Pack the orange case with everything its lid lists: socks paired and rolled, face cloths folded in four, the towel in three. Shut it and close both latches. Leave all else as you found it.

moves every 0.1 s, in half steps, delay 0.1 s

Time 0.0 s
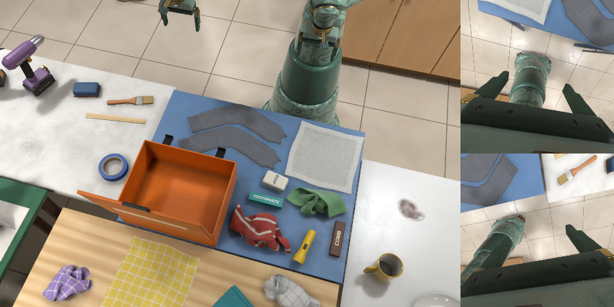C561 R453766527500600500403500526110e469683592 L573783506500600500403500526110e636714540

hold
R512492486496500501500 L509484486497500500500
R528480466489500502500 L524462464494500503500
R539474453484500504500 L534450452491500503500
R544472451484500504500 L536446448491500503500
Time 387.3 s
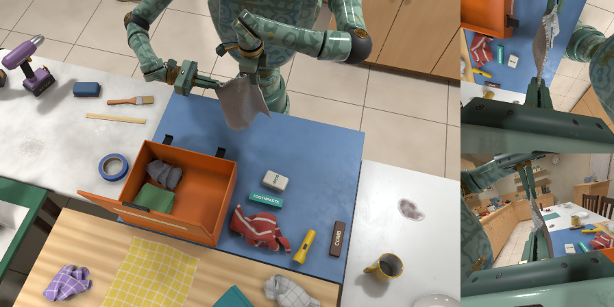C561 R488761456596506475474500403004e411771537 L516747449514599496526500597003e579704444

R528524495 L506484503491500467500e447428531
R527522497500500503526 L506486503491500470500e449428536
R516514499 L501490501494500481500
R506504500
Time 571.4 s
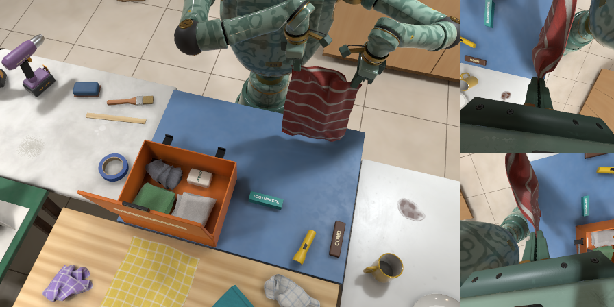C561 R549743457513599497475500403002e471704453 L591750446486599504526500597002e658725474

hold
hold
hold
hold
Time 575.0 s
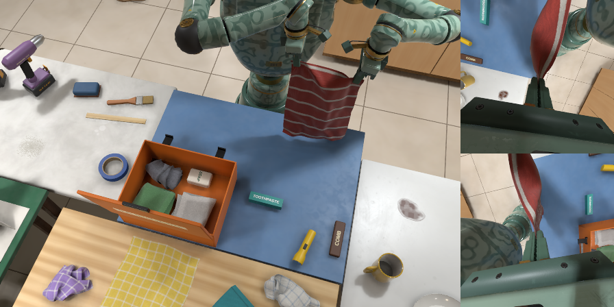C561 R549744463513599496474500403002e471703453 L595752452486599503525500597002e663723480

R502530511 L502530511
R501530510 L503528509
R499520499e500522497 L499520499
R495512486e494524497 L495512486
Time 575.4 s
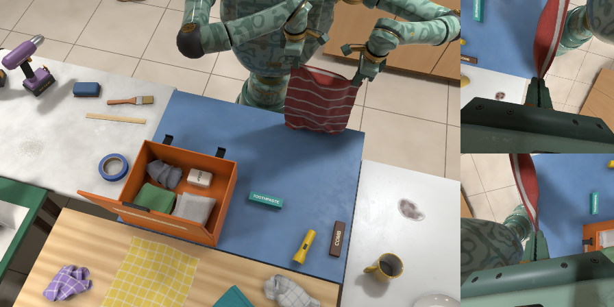C561 R549751466513599497474500403002e472707452 L595758454486599504526500597002e664727483

R494510479e490518498 L494508479
R492508477 L494508479
R494508479 L495508480
R495510480 L495508480
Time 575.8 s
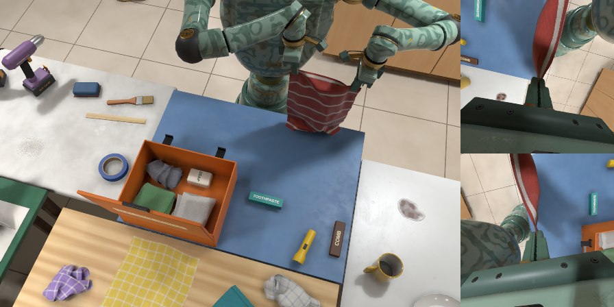C561 R548753462513599497475501403002e471711452 L594760450486599504526500597002e663729480

R494512479 L492512477
R492518477 L492518477
R494520476 L492520477
R494520476 L494520476
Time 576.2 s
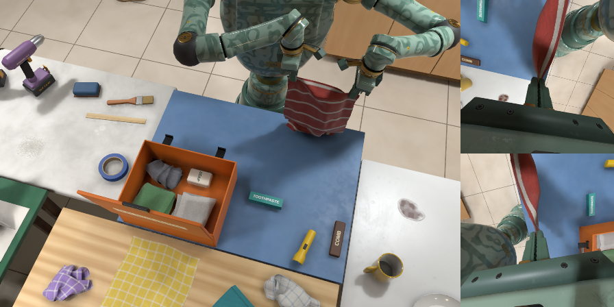C561 R547756457513599497475501403002e469715452 L593764445486599504526499597002e660731477

R494520479 L494520476
R492520477 L492520477
R492520477 L492520477
R494518479 L494518479
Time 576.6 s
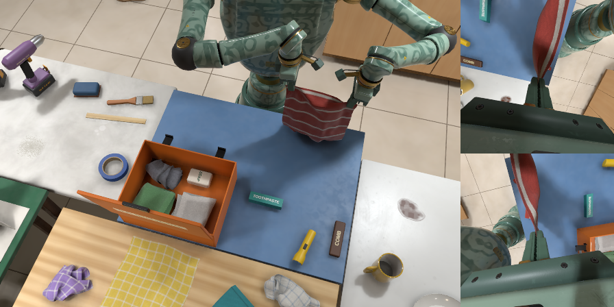C561 R546761451513599497475501403002e467719452 L591768439486599504526499597002e657735475

R496512487 L496510487
Re503512500
hold
hold
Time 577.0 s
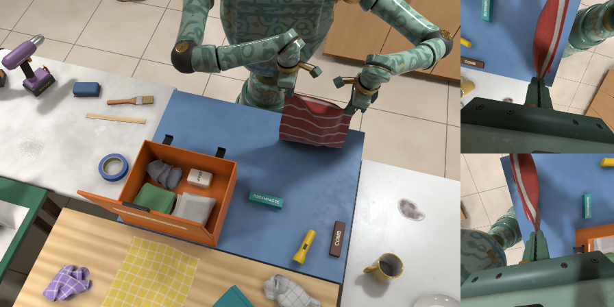C561 R545764448513599497475500403002e466723452 L591771436486599504526500597002e656737473

hold
hold
hold
hold
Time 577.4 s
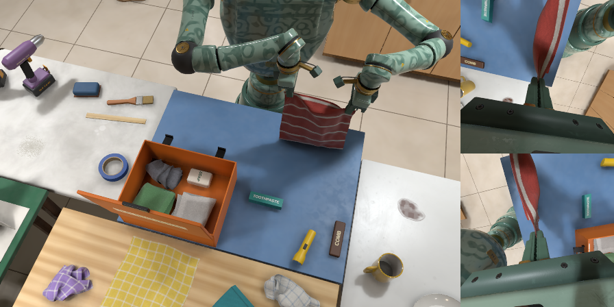C561 R545764448513599497475500403002e466723452 L591771436486599504526500597002e656737473

hold
hold
hold
hold
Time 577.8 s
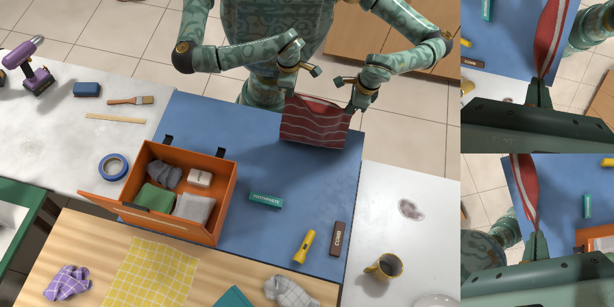C561 R545764448513599497475500403002e466723452 L591771436486599504526500597002e656737474

hold
hold
hold
hold
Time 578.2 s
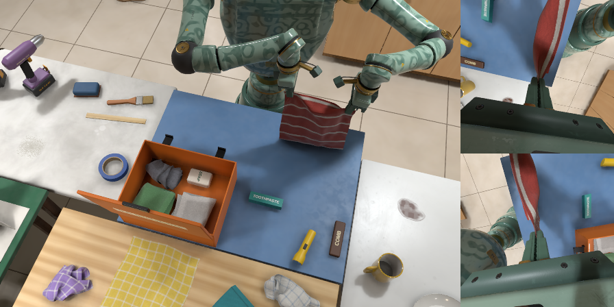C561 R545764448513599497475500403002e466723452 L591771436486599504526500597002e656737474

hold
hold
hold
hold
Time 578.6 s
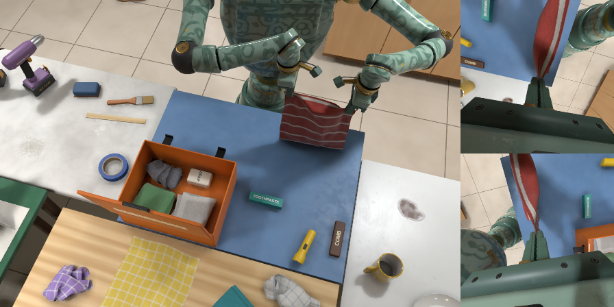C561 R545764448513599497475500403002e466723452 L591771436486599504526500597002e656737474

R496514487 L496514487
R492528474 L492528474
R490532468 L491532467
R490532468 L491532467e476530489
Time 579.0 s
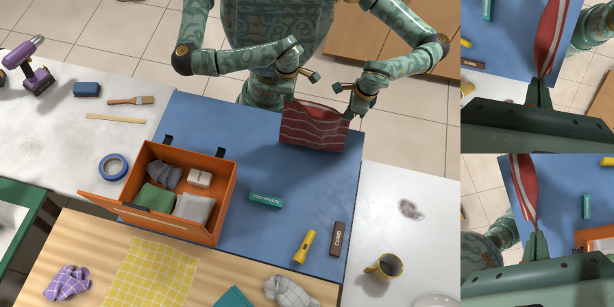C561 R544768445513599497475501403002e466726453 L590775432486599504526499597002e654739472

R493532471 L491532470
R493532471 L493532471
R491532470 L491530470
R493530469 L491530470
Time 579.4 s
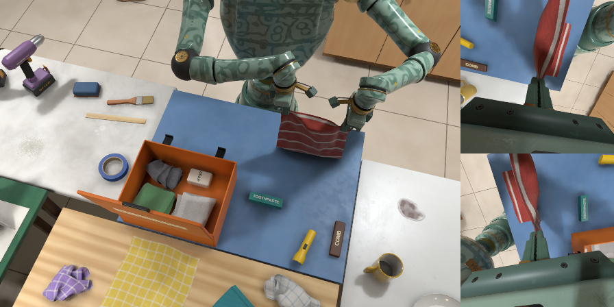C561 R542775438513599497475501403002e465732454 L588783426486599504526499597002e649745470

R491530470 L491532470
R491532470 L491532470
R491532470 L491530470
R493530471 L491530470
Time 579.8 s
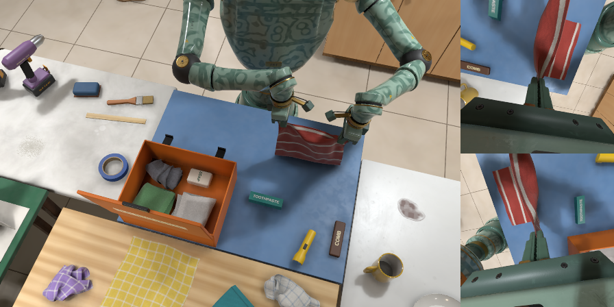C561 R540783430513599497475501403002e465738455 L586790418486599504526499597002e643749467

R493528471 L493530471
R493530471 L493528471
R493528471e507526507 L493528471
R492528474 L491528473
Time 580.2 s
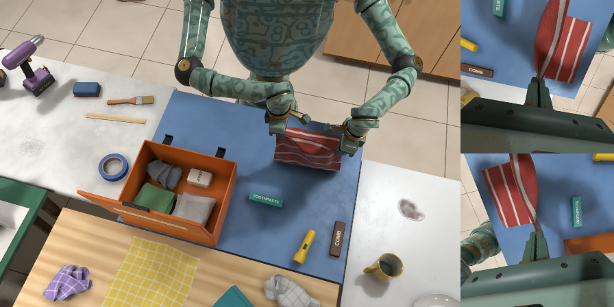C561 R538790424513599497475501403002e466742456 L584797412486599504526499597002e637753465

R491528473 L491528473
R493528471 L494528473
R494528473 L494528473
R494528473 L493528471
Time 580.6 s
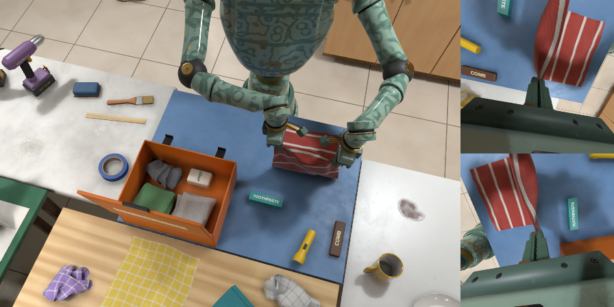C561 R536796417513599497475501403002e468747457 L583803405486599504526499597002e631756463

R493526471 L493528471
R491528473 L491526473
R491530473 L491526473
R493528471 L491528473
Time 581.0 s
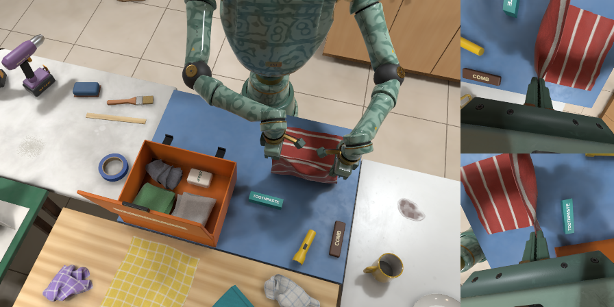C561 R535803411513599497475501403002e471749458 L581810399486599504526499597002e624758461

R492526474 L492526474
R494524476 L492524474
R494524476 L494524476
R494524476 L494524476
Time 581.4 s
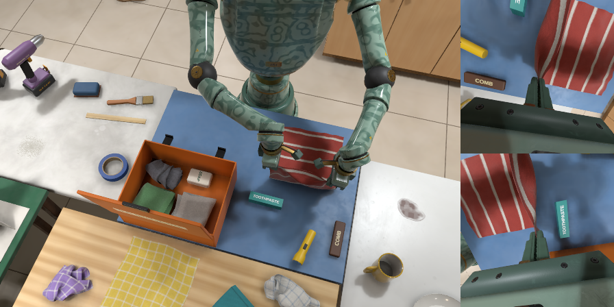C561 R533809405513599497475501403002e475751458 L579816393486599504526499597002e616758458

R492524477 L492524474
R494522479 L494522476
R496514487 L496514487
R499502496
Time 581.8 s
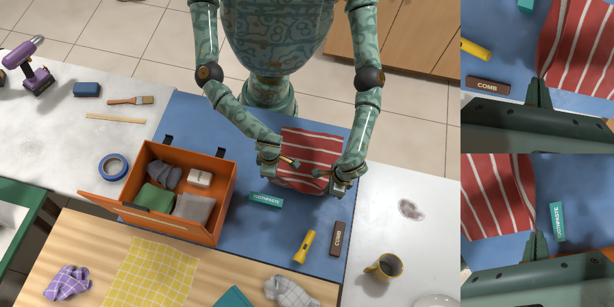C561 R532814400513599497475501403002e480751458 L578822388486599504526499597002e606755454

hold
hold
hold
hold
R505500514490500501500 L507500510491500503500
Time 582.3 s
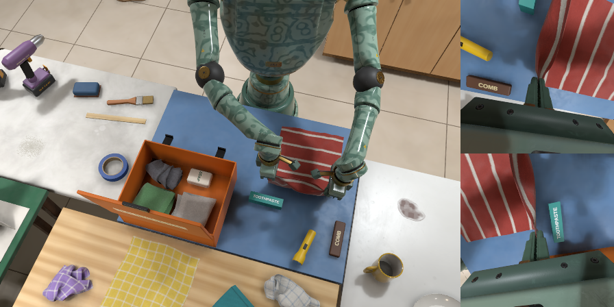C561 R532814399513599497475500403002e481751458 L578822387487599504526500597002e605755454

R509500527481500504500 L511500520483500505500
R512500533480500505500 L513500529479500506500
R512500533480500505500 L512500527479500506500
R510502532480502505500 L512500524481500506500
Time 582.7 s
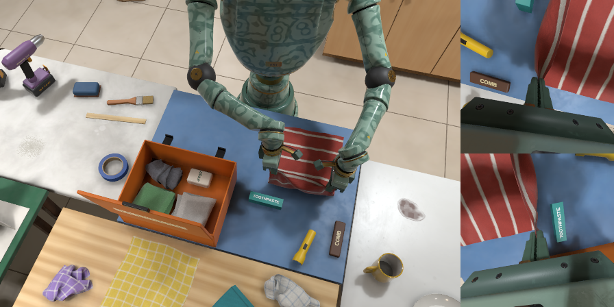C561 R534814405510598484475487404002e474754460 L580822392484598491525513596002e618762461

R510504532480500505500 L510500523481502506500
R510506529481500506500 L509504522480500505500
R509510527481500506500 L509508522480500505500
R508514526483500505500 L511510520481500506500e532524546
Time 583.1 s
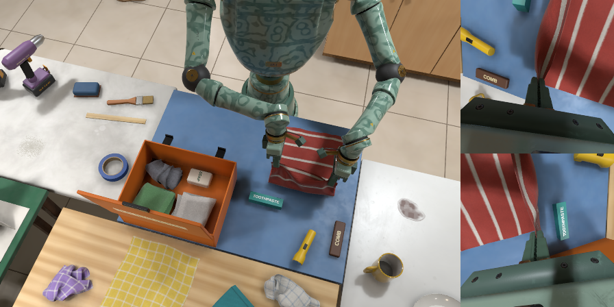C561 R536816411506595469475471407002e469758462 L582823397480595476524528593002e630767471

R506516524481500504500 L509512519481500506500
R508514526480500505500 L508512520480500505500
R508514526481500506500 L508510520481500504500
R508518523483500505500 L508512517484500504500
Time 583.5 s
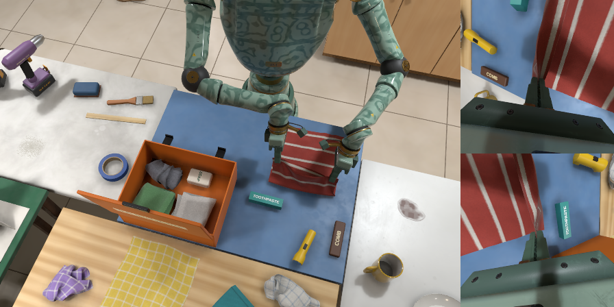C561 R538819417503590456477457413002e468762465 L584825401476590463523542588002e637772481

R508520520487500504500 L505514514487500504500
R506520519489500502500 L504514513487500504500
R505522520489500502500 L505514512487500504500
R506522519487500504500 L507514513489500502500
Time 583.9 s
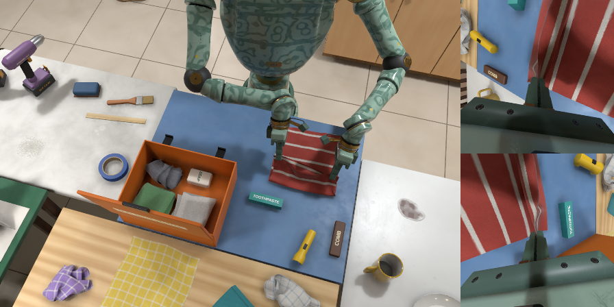C561 R539824421501585447478448417002e469766468 L585829404473585454522552583002e641774488

R506522519487500504500 L504516513489500502500
R504522516491500503500 L502516511490500501500
R504524513494498503500 L503514509493500501500
R503522509493500501500 L501514507494500503500
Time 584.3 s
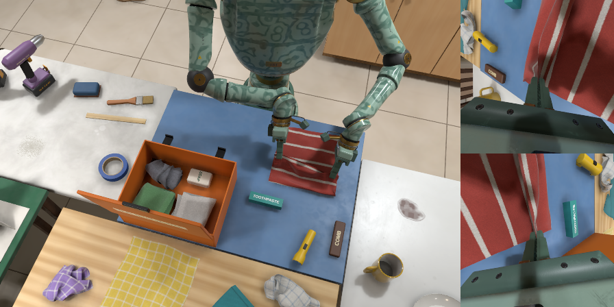C561 R540829425499580441479442422002e471770471 L586832407472581448521558579002e643776494

R501524510493500501500 L501516507494500503500
R502524511494500503500 L501514507493500501500
R501522510496500501500 L501512507493500501500
R500512506497500500500 L501508504
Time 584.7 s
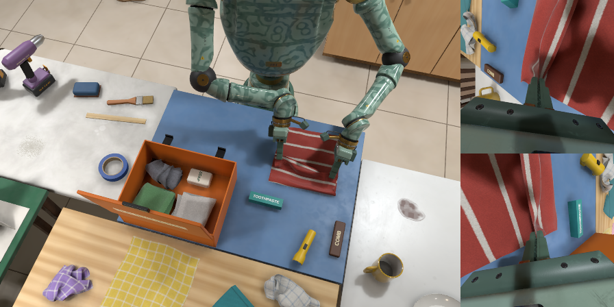C561 R541834427497577437480438424002e473773474 L586836408471578444520562576002e643777497

R500502503
hold
R500500500
hold
R500498503503506509500e520500498
R501498507504514516500
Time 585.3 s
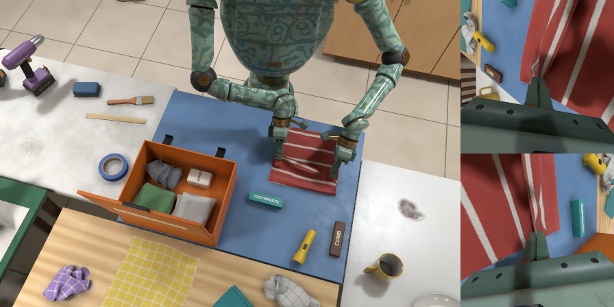C561 R541836427498577436480437425002e474774474 L587836409471577443520563575002e643778498

R503498509504516519500
R503498509504514519514 L501498501500500500518
R501496504502510511500 L500496500
R500494503 L500492500500500500511
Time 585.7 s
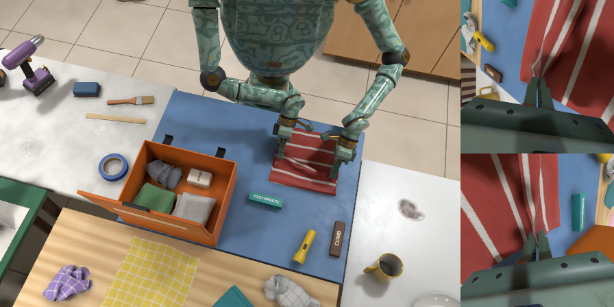C561 R541835429481578440480437425016e483776476 L587836409471577443520563575019e643778498

R503488509 L501486504
R505480514500500500506 L503482509
R506474519 L505476514
R506470519500500500504 L508472520500500500504
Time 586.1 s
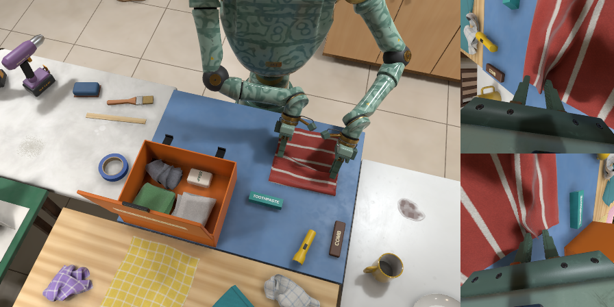C561 R542833431479578441480437425022e484776477 L587834409471577443520563575030e644777498

R506468519e499502501 L509470522
R506468519500500500504 L511468520
R506470519 L511470520
R506472519 L510472523503500500503
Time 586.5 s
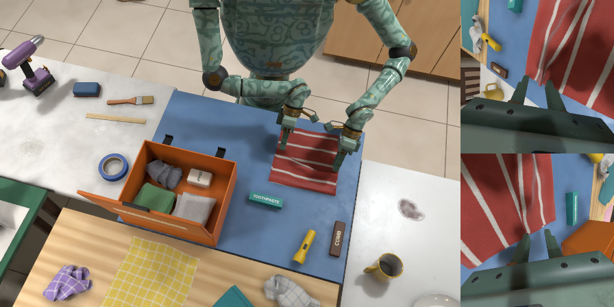C561 R544826435479578441480437425030e483777478 L589827414471577443520563575034e650774501

R505478520507498496500 L509478527509500497500
R504486519516496491505 L506486530516500494500
R502492517520496487500 L505490531520500492500
R502494517520498487500 L506490533523500492500
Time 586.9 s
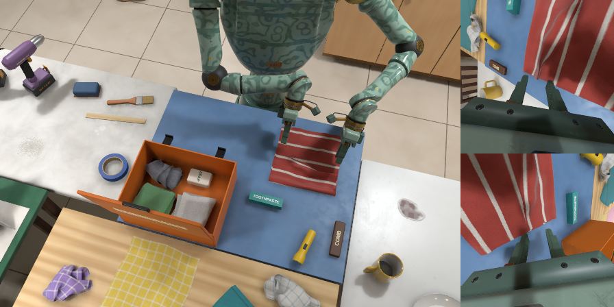C561 R545821439483582445479443421035e482779479 L591822420473581448521558579037e654770502

R504492519519498488500 L504490534523500492500
R502492520519496488505 L506490533523500492504
R502492520520496487500 L506490533521500494500
R504490519520496487500e485494495 L504488534521498494500
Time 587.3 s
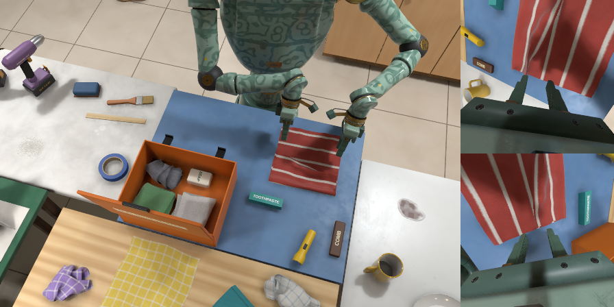C561 R545820443493591458476458413040e479779479 L593820427478590463524542588041e655766499

R504490519520496487500 L506488536523498492500
R502492517519498488500 L506490533520500492500
R501494510513498493500 L504494519512500495500
R501498504504498499503 L500498506504500499500
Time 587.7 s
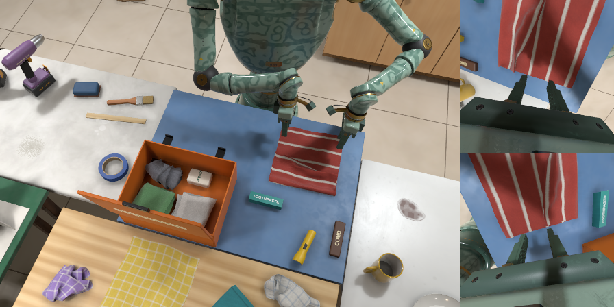C561 R546818447503596472475474407040e475778479 L594818434483596477525526593041e656763496

hold
hold
hold
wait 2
L494508473504500496500
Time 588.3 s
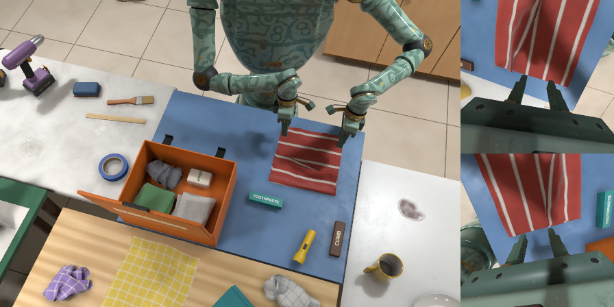C561 R546818447504597474476476406043e475778479 L594818435484596479525524594041e656763495

L486518447509498492497
L484522439510498490500
L485522437510500490497
R499498501 L487520439509500492500
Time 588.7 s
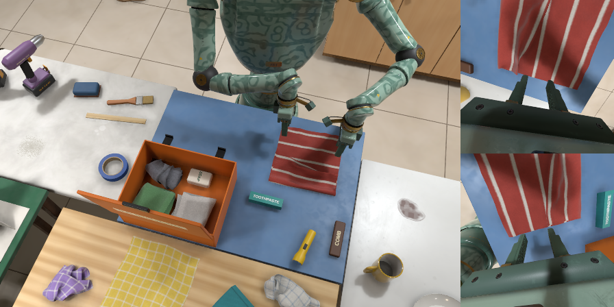C561 R546818447504597474476476406043e475778479 L592821426488598485525517595038e648766487

L487522441509498492500
L488534446514498492500
L487548457520500492500
L492546477514500495500
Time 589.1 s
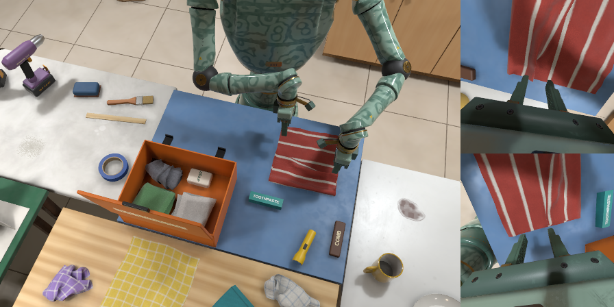C561 R546817447504596474476476406043e475778479 L589827413494600495526506596036e634768474

L499538493503500497497
L500534500497500500497
L501532501
L500520500
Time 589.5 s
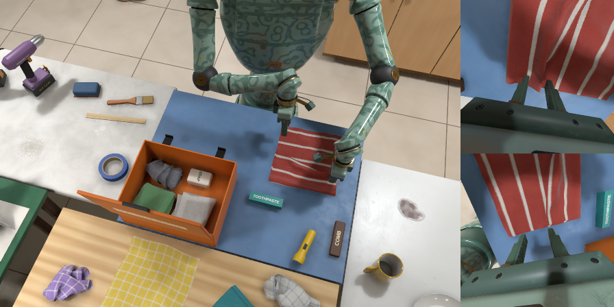C561 R546817448504596474476476406043e475778479 L588837409497600501526500597033e626770470

R500500500
hold
L501498501500500500487
hold
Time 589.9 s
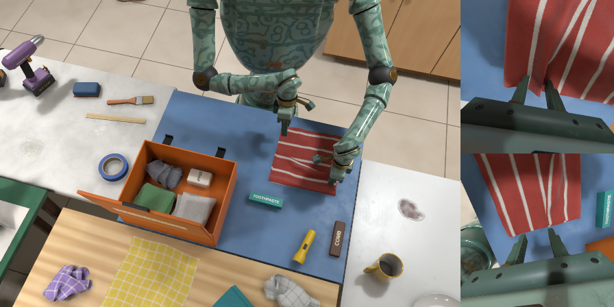C561 R546817447504597474476476406043e475778479 L588839409497600501526500597033e625770471

hold
L499500501500500500490
hold
L499500501500500500497
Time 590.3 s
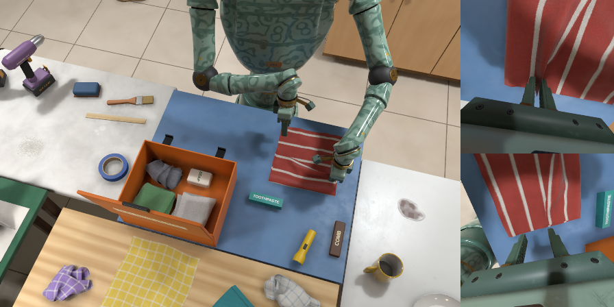C561 R546817447504597474476476406043e475778479 L588839409497600501526500597010e625770471

L500498500
L500498500500500500505
hold
L501500501500500500495
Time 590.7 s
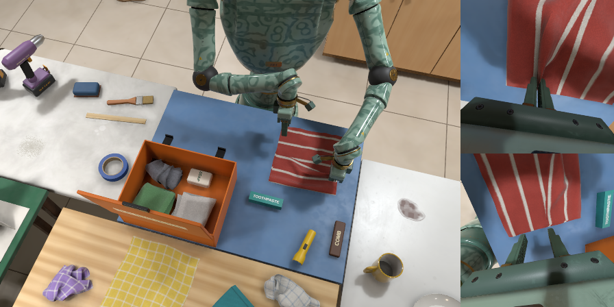C561 R546817447504597474476476406043e475778479 L588839409497600501526500597007e625770471

hold
hold
hold
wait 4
L497490497506500495500
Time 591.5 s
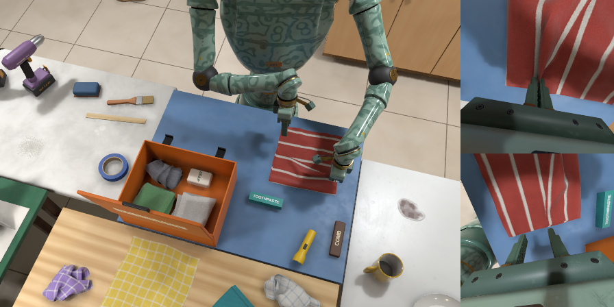C561 R546817447504597474476476406043e475778479 L588840409497600501526500597003e625770471

L496480493512500489500
L497478491515500486500
L497480491516500485500
L497480494517502486500
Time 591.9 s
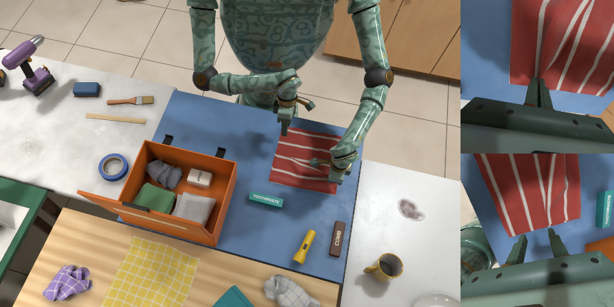C561 R546817447504597474476476406043e475778479 L587836408504599510526489596003e620768466

L499480496519502488500
L497482497517502489500
L497482497516502488500
L499488499
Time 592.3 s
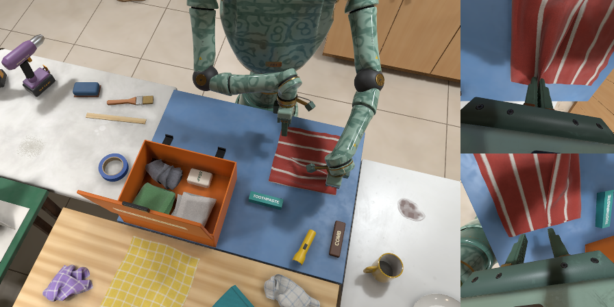C561 R546817447504597474476476406043e475778479 L587832407514596523525474593003e609763459

L500494500503500497500
hold
hold
hold
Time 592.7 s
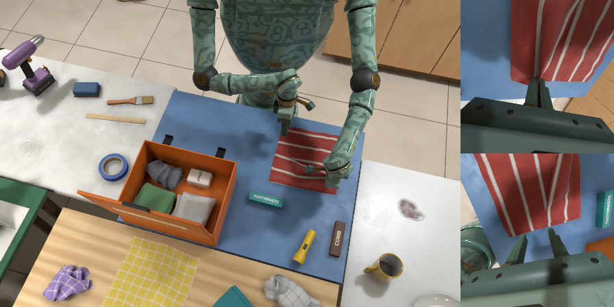C561 R546817447504597474476476406043e475778479 L587831407516595526525471592003e605760457

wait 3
L500510503
L501520504
L500522506
L501522504
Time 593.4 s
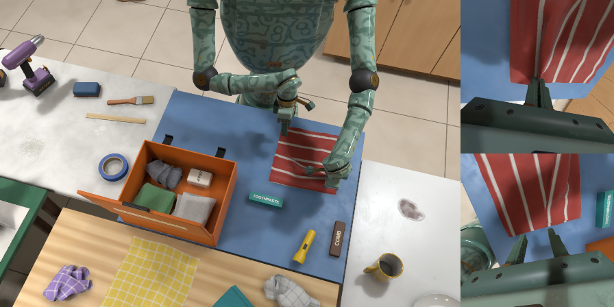C561 R546817447504597474476476406043e475778479 L587833407516595526525471592003e604761457

L500522506
L501520504499500501511
L499512499496500501500
L497502491493500501509
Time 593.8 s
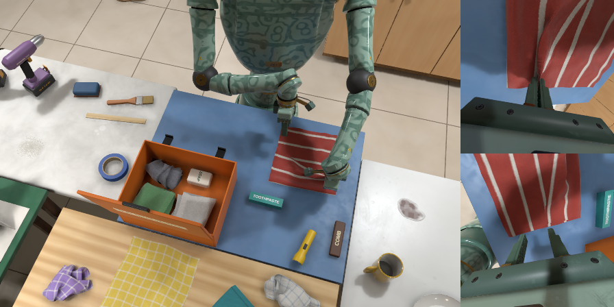C561 R546817447504597474476476406043e475778479 L587838408516595526525471592011e602762458

L496494487491500503500
L496490484491500503505
L496490484491500503500
L496490484491500503500
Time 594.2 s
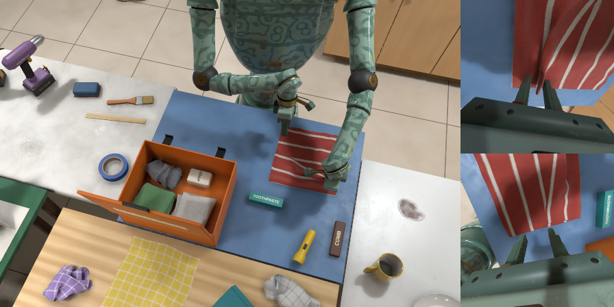C561 R546817447504597474476476406043e475778479 L587838405514597520525477594025e604762458

L497494491
L499496496
L499498499
hold
